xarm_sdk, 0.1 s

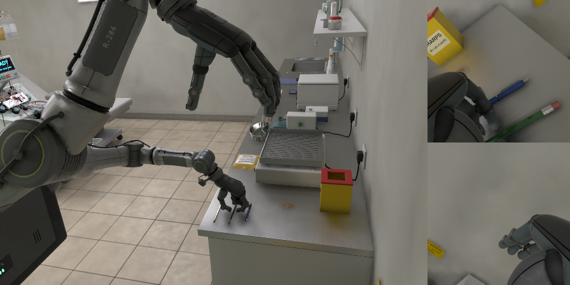R 709 22 1567, 0 0 -100, 100 0 0, 114, tips 18 -13 147, 25 124 148, 5 125 149, -15 125 145, -33 123 122. L 540 642 908, 0 0 -100, -100 -7 0, 7, tips 21 -38 128, 22 -73 130, 8 -53 82, -12 -49 73, -26 -48 66. Camera 854 -536 1747, -28 87 -40, 96 27 -7
right.set_servo_cartesian([709.2, 22.4, 1567.2, -179.9, 0.1, 90.0])
right.set_gripper_position(850)
right.move_thumb(17.7, -12.7, 147.0)
right.move_index(25.1, 124.1, 148.4)
right.move_middle(4.7, 124.6, 149.1)
right.move_ring(-14.9, 125.1, 144.7)
right.move_little(-33.4, 122.9, 122.4)
left.set_servo_cartesian([539.6, 642.0, 908.0, 179.9, -0.2, -85.9])
left.set_gripper_position(50)
left.move_thumb(20.9, -38.5, 128.0)
left.move_index(21.6, -73.2, 130.2)
left.move_middle(7.9, -52.9, 82.3)
left.move_ring(-11.5, -48.6, 72.5)
left.move_little(-25.9, -47.8, 65.9)

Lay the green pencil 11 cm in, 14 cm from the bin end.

right.set_servo_cartesian([709.4, 22.7, 1567.2, -179.9, 0.0, 90.0])
left.set_servo_cartesian([540.0, 642.2, 913.7, 179.9, -0.2, -85.8])
left.set_gripper_position(53)
left.move_thumb(21.0, -38.1, 128.0)
left.move_index(22.0, -73.0, 130.2)
left.move_middle(7.3, -51.8, 87.9)
left.move_ring(-11.6, -49.1, 74.4)
left.move_little(-25.2, -47.1, 68.0)
